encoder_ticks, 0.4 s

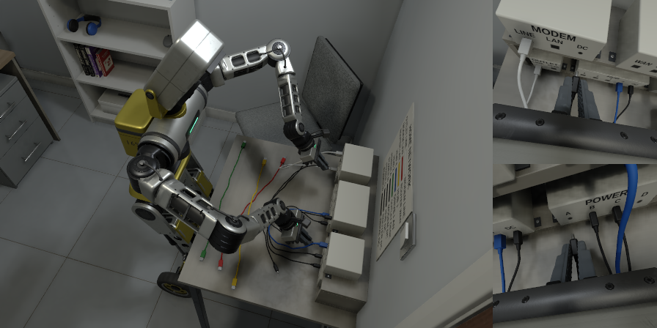R joints 87 23 -125 92 -146 52 -76, 554 -109 54, 64 0 -77, 0 -100 0, 11. L joints 103 36 -126 106 -135 52 -86, 554 165 159, 65 0 -76, 1 -100 0, 11. Torso joints 419. Base. Camera 493 -755 1285, -16 59 -79, 96 28 1
3038,2307,621,3097,388,2639,1186,11,3223,2458,614,3252,513,2645,1069,11,419,0,0,2048

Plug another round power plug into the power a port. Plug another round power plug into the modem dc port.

3023,2288,622,3036,403,2606,1163,0,3213,2441,618,3205,528,2620,1045,0,419,0,0,2048
